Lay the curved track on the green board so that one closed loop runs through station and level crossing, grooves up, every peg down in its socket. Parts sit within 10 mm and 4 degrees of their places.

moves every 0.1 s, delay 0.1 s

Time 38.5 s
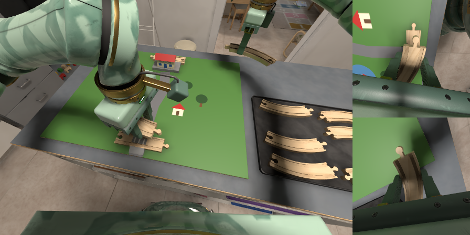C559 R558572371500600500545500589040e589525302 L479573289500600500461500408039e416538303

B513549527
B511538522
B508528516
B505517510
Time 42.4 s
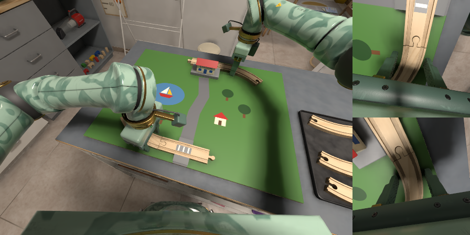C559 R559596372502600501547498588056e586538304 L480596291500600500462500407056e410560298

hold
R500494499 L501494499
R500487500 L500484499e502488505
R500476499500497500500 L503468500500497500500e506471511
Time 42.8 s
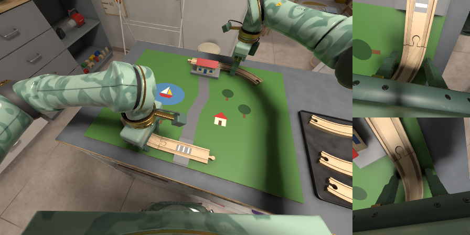C559 R559595372502600501547498588056e586537304 L480595291500600500462500407056e410560298

R499464498500493500500 L508452500500492500500e511452515
R495458492500486500500 L523449501500485500500
R489459483500477500500 L541460502500478500500
R483469473499470501500 L556477503500473500500
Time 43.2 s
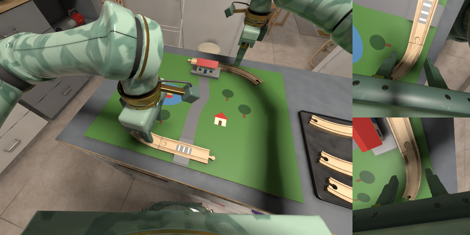C559 R557578369502600502529498596056e588527303 L489576292500600500481500402056e420538306

R478480466498467501500 L564490503500471500500
R475490462498466501500 L564498503500472499500
R475496461498466501500 L562500504500472499500e557491498
R479499466499470501500 L553500503500475499500e548494495
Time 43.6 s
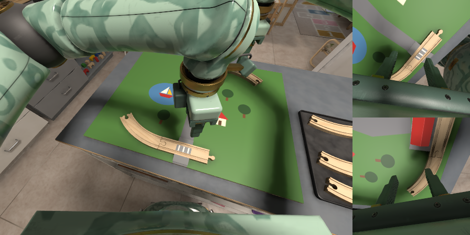C559 R549573356501600501487499599056e593523300 L512573293499600500517500402056e439530308

R485500476499478500500 L538500502500481499500
R490500486499487500500 L521500502501489499500
R495500494499494500500 L508501501
hold
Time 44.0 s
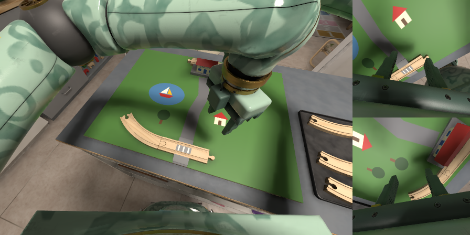C559 R543573348501600500460500592056e596522299 L526573295499600500540500408056e455528306

hold
hold
B500498498
B499492493
B497483486
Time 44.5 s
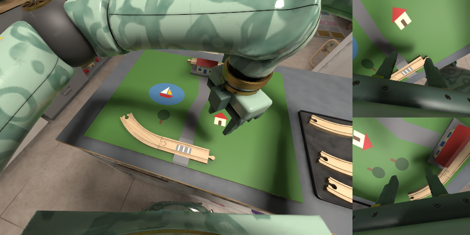C559 R543573348501600500460501591056e597522299 L526573295500600500540500408056e455528306

B496474478
L502499499 B494465470
B493458464
R501499499 B492453459
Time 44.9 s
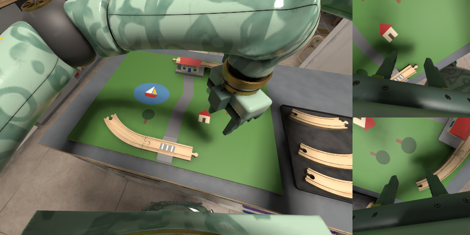C559 R543573348501600500460501592056e597522299 L526573295500600500540500408056e455528306

B491448455
B490445453
B489445452
B489445452
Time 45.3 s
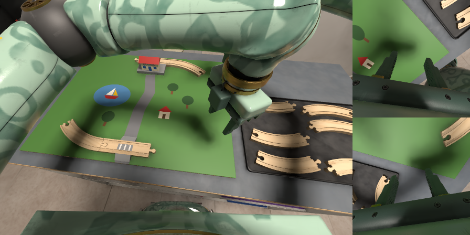C559 R543573348501600500460501592056e596522299 L526573295500600500540500408056e455528306

B490446453
B491449456
B492455461
B494462467
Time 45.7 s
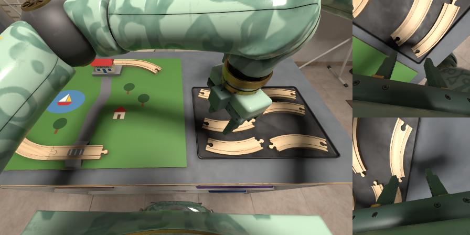C559 R543573348500600500460500592056e596522299 L526573295500600500540500408056e454528306

B495469474
B496477480
B498486488
hold
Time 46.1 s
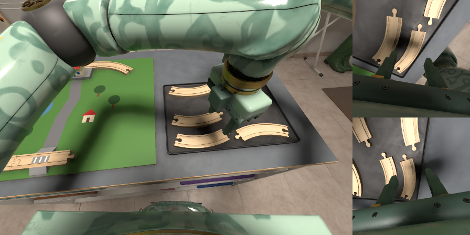C559 R543573348500600500460500592056e596522299 L526573295499600500540500408056e455528306

hold
hold
hold
hold
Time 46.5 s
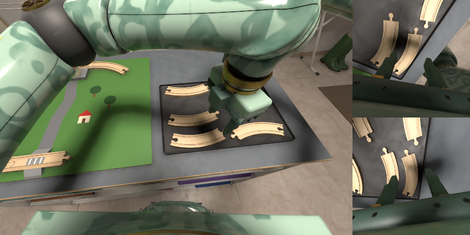C559 R543573348501600500460501591056e597522299 L526573295500600500540500408056e455528306

hold
hold
R503510499500501500500 L501511499500501500500
R506522498 L503523498
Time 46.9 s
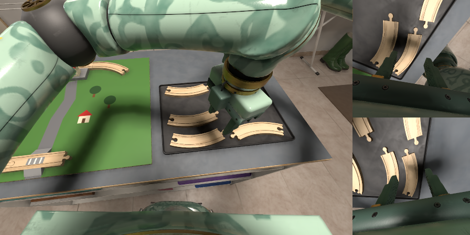C559 R543573348501600500460500592056e597523299 L526573295500600500540500408056e455529306

R505535498500502500500 L502535498500502500500
R502540499 L501539499
R500533499 L500533499
R500520500 L500521499
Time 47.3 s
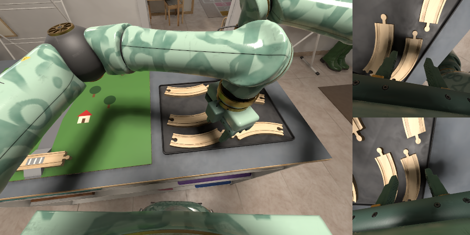C559 R545586347501600500462501592056e598529299 L527586295500600500538500407056e455538306

R500509499501500501500 L500509499
R500503499
hold
hold
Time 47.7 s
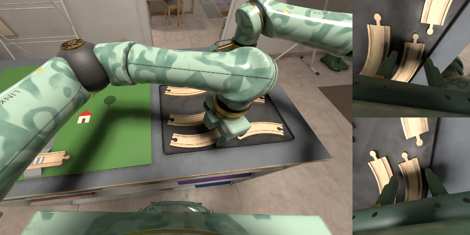C559 R545592347500600500462500592056e599533299 L527592295500600500538500407056e455543306

R500504499500500500491 L500504500500500500491
R500510499 L500509499
R500512499 L500512499
R500510499 L500510499
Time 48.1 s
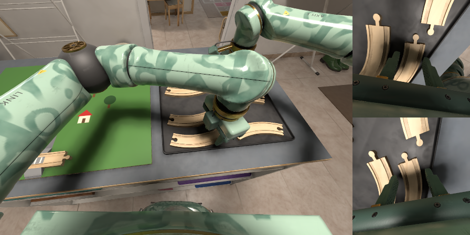C559 R545595347500600500462500592056e599535299 L527594294500600500538500407047e455545306

R500506499 L500506500
R500503499 L500503500500500500460
R500501500500500499460 L500501500500500500460
R500500500500500499460 L500500499500500500490
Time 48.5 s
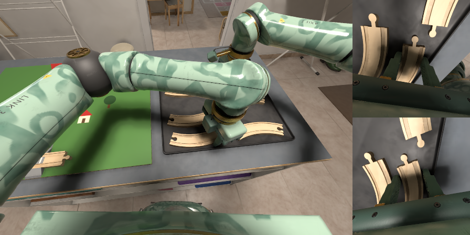C559 R545597347500600500462500592047e599536299 L527597295500600500538500407039e455547306

R500500500500500500490 L500500499500500500490
R500499499500500500490 L500499499500500500490
R500497499500500500490 L500493499
R500494500 L500484500
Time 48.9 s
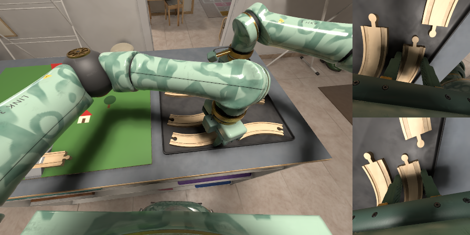C559 R545597347500600500462500592039e599536299 L527597295500600500538500407039e455546306

R500489500 L499470500500495500500
R500485499 L497460500500489500500
R500484499500502500500 L489458500500476500500
R499484499500504500500 L479462501500464500500
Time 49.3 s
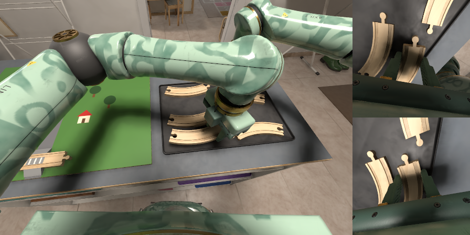C559 R545592347500600500462500592039e599533298 L526584295500600500548500412039e453532307

R499483500500507500500 L468472503499457500500
R499483500500510499500 L460482504499454500500
R499484500500513499500 L455491504499453501500
R497484500500514500500 L453496504499452501500
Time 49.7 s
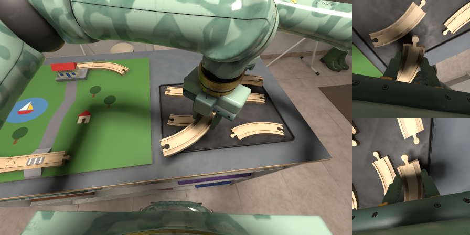C559 R545586347500600500473500596039e598529299 L512574296501600500590499456039e438517306

R496485501500514500500 L452499504499452501500
R495485502500514500500 L452500504499453501500
R493485502500514499500 L452500504499453501500
R491486503500513500500 L453500504499453501500
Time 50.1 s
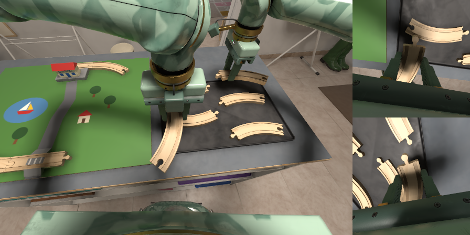C559 R544581348500600500491500600039e597527299 L495573297501600500599499514039e423511302

R490488503500513500500 L453500504500453501500
R489490504500514500500 L453500504500453501500
R488492504500514500500 L453500504499453500500
R487493505501514500500 L453500504499453500500
